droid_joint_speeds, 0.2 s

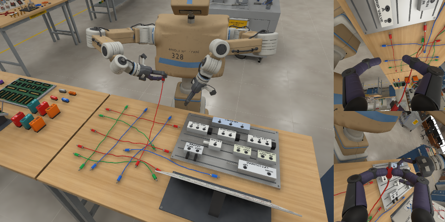R joints 110 41 -100 96 -43 62 104, 338 -98 302, -42 75 -52, 45 66 60, 7, tips 0 -12 129, 0 12 130. L joints 112 16 -95 95 -65 25 -21, 384 30 208, -6 -38 -92, 95 -31 7, 46, tips 0 37 137, 0 -25 131. Torso joints 474. Base. Camera 1176 87 871, -72 -16 -68, -17 98 -4

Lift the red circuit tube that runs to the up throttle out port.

[-0.63, 0.15, 0.87, -0.24, 0.34, 0.28, 0.80, 1.00, 0.000, 0.000, 0.000, 0.000, 0.000, 0.000, -0.41, 0.09, 0.20, 0.26, 0.19, -0.60, 1.06, 0.72, 0.000, -0.029, -0.014, 0.000, 0.000, 0.000, 0.000, 0.000, 0.000, 0.00]
